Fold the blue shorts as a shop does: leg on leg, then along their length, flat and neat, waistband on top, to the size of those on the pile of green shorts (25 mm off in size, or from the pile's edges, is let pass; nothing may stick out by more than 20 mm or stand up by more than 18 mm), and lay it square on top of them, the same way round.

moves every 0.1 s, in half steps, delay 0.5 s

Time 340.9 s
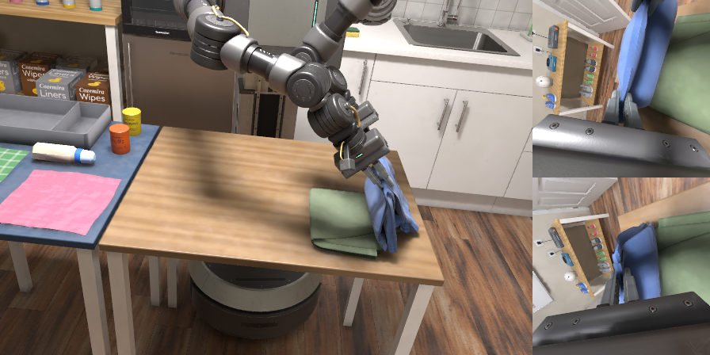C532 R582641476570572496428570505009e479578511 L584641511566570473428570505009e565540528

R466534502501500506500 L466534502501500506500e480524501
R468534502501500506500 L468534502501500506500e478520503
R468532502501500506500 L468532502501500506500e486524500
R472530502501500506500 L470528504501500506500e497530494
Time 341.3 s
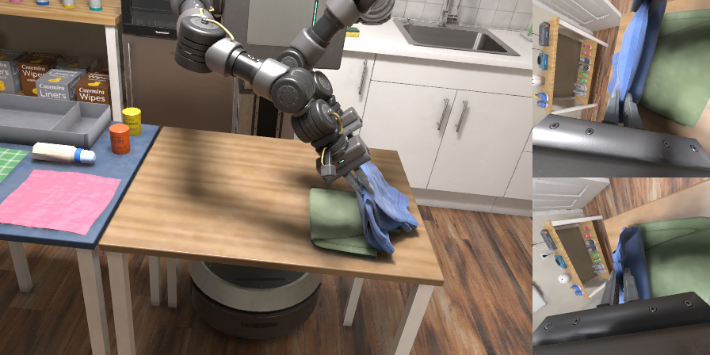C532 R573648477566575496426567504009e473579510 L575648511563573473426567505009e560546528

R474526501501500506500 L472526504499500506500e505534491
R474524501 L476524501e499534494
R474522501501500504500 L476524503501502504500
R476518501 L476520503501502504500
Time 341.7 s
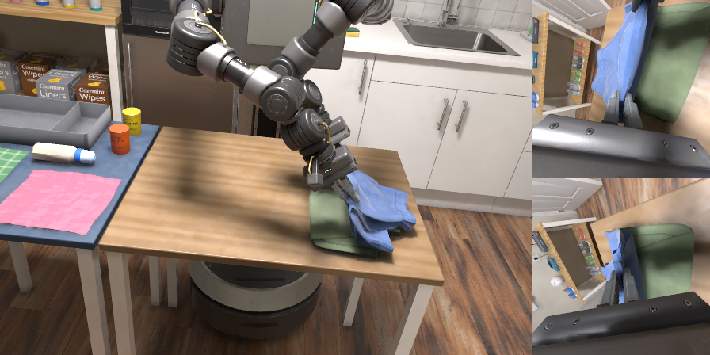C532 R566655477563577496423563505009e469582510 L568655512561575474423564505009e556551528

R480518503499500504500 L478518503501500504500
R482516500 L482514502
R484516500 L484514502500500502500
R484514502500500502500 L484514502500500502500e500516498
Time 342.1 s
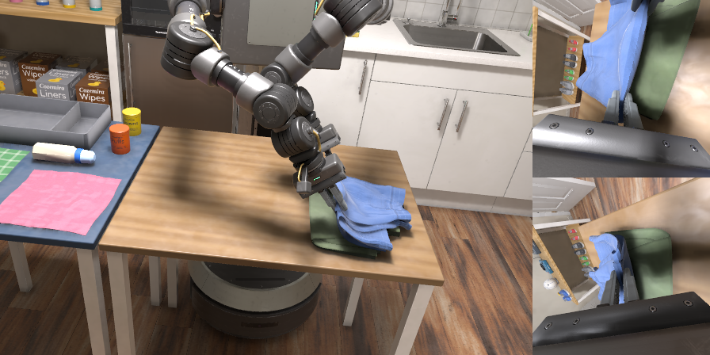C532 R560660478561579497421561505009e466584510 L562660512558577474421561505009e556558527

R484512502 L484514502500500502500e500520498
R484510500500500502500 L484512502500500502500e500520498
R486510500500500502500 L486510502500500502500e502516498
R492506501 L492506501
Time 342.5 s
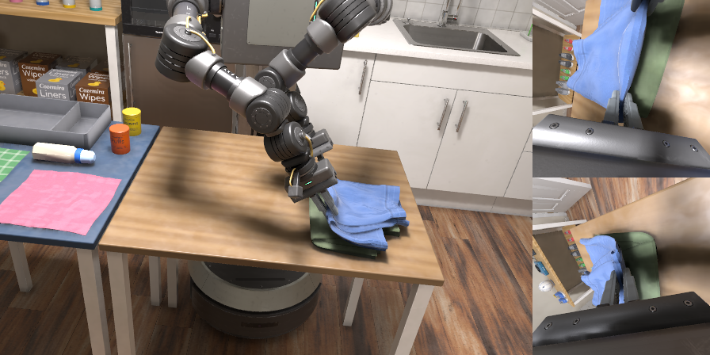C532 R556664478559581496419559505009e464585510 L558664512556579474420559505009e553561527

hold
hold
hold
R498502500501500506500 L498502500501500504500
